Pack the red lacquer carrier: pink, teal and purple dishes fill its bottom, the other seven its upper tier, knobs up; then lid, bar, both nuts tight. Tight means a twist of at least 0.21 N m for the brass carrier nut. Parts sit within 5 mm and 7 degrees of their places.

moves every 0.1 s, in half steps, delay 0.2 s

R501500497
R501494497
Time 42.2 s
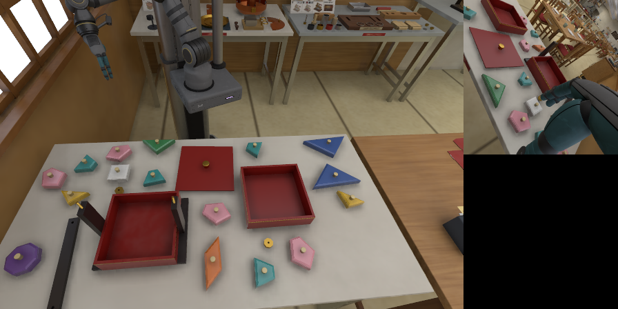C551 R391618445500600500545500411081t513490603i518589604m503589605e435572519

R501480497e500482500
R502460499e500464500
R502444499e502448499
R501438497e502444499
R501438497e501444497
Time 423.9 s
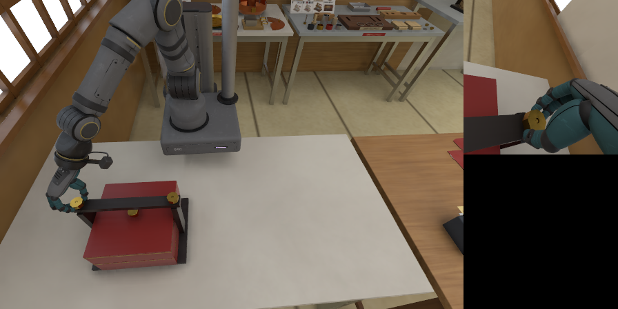C551 R408636320502600500431501428021t513523604i520558605m505556605e461548396

R498496496502634504500
R500496496501642506500
R501498497502646504500
R499498498502646504500
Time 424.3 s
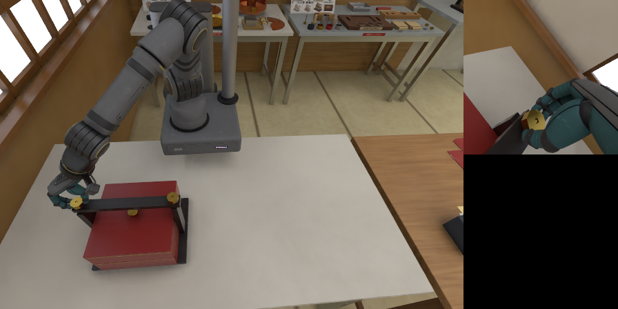C551 R408636320502600500401502486021t514522604i520557605m505555605e476555384

R499500498501646502500
R499500498503642501500
R500500500503608501500
R498500501504564500500
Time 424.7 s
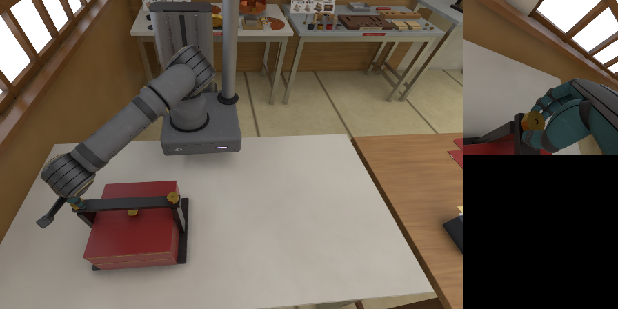C551 R408636320500600499429501571021t512522604i520556605m505555605e478575363

hold
hold
R498500501500502500500
hold
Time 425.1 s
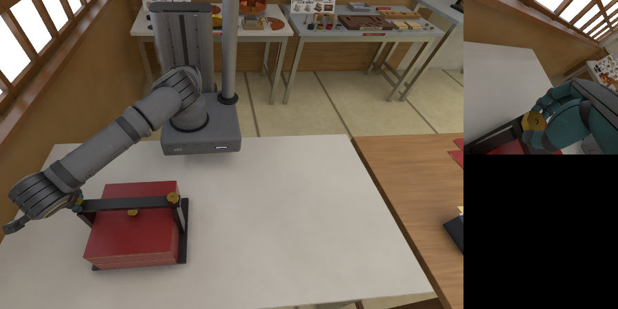C551 R408636320500600500451500587021t513522604i520556605m505555605e472580359

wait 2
Rt502510498i499495499m500497499
R498500501502498499500t500502500i500499500m500499500
R498500501502496499500t500499500i500501500m500501500
R498500501500488500500t500499500i500502500m500502500
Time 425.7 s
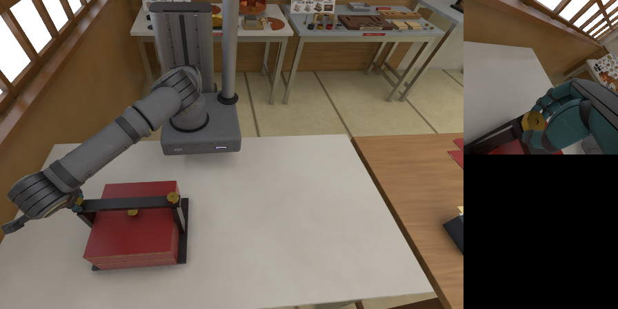C551 R408636320500600500452500587022t512522605i520557605m505555605e472580359

R497500499500450500500t500499500i500502500m500503500
R497498499500408500500t500498500i500503500m500503500
R500498500500374500500t501494499i500505500m500506500
R502498499501360502500
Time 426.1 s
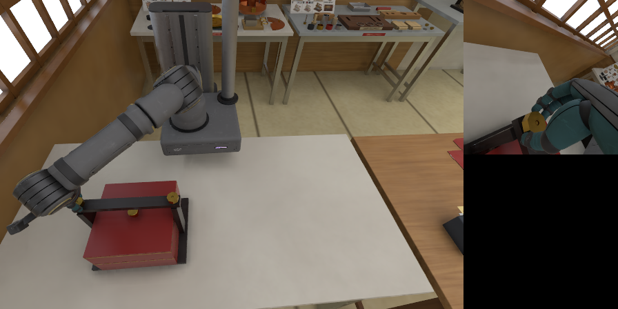C551 R408636320500600500439500579027t512519605i520559605m504558605e474578360

R502500499501354502500t500497500m501504500
R502500499501352502500
R503502501500352500500
R504504500499356498500t500501500
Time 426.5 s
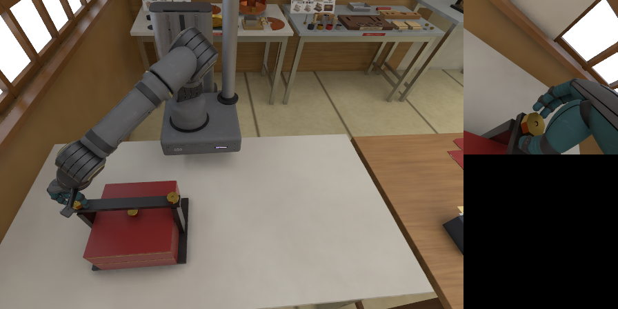C551 R407636320501600500400500503037t513514604i520563605m505563605e481560377

R504500498497374499500
R501494497496394502500
R499494498496408502500
R497494499496414502500
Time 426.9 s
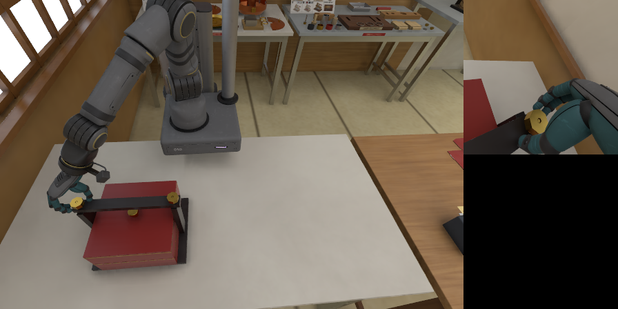C551 R408637320502600502420502440036t513515604i520563605m505564605e470551390

R497492499496416502500
R497492499498416501500
R500492496497410499500
R499494494496394497500
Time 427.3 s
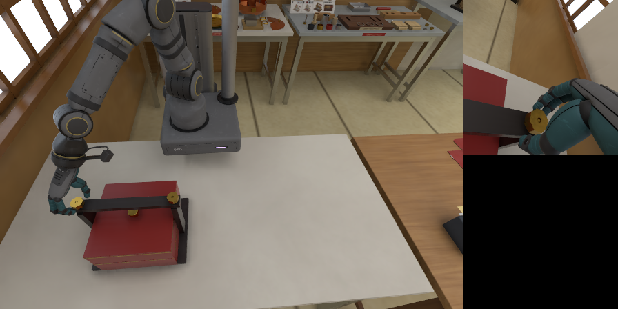C551 R408637321500600502463502407036t513515604i520563605m505564605e455548398

R499496494496376497500
R500496496496362497500
R499498498496354497500
R500498500498352496500
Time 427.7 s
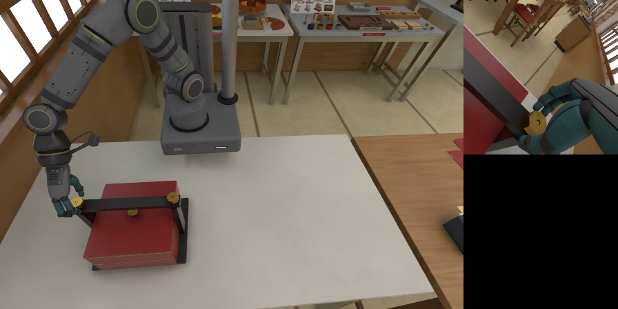C551 R408636320499600502517502402036t513515604i520563605m505564605e448551397

R499500503498352496500
R499500503501354497500
R497500504501362497500
R499500503502402499500
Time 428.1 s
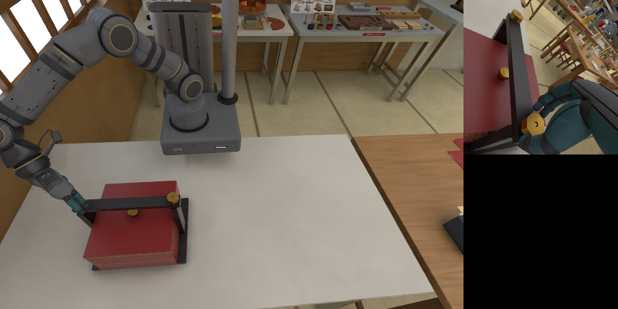C551 R408636320499600499590500456036t513515604i520563605m505564605e432564385

R498500501502446499500
hold
hold
R500500500
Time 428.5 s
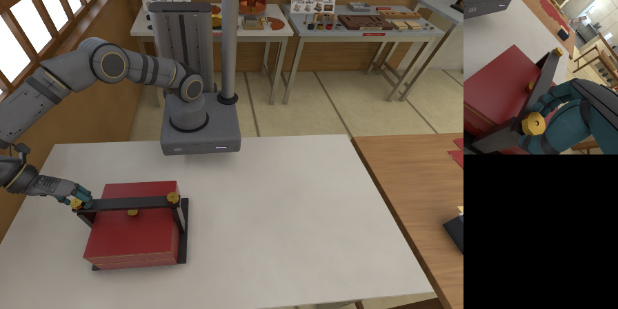C551 R408636320500600500600500498036t513515604i520563605m505564605e428573378

hold
Rt500505500i500495500m500495500
R500500500500502500500
Rt500505500i500495500m500495500
R502500499500504500500t500504500i500495500m500495500
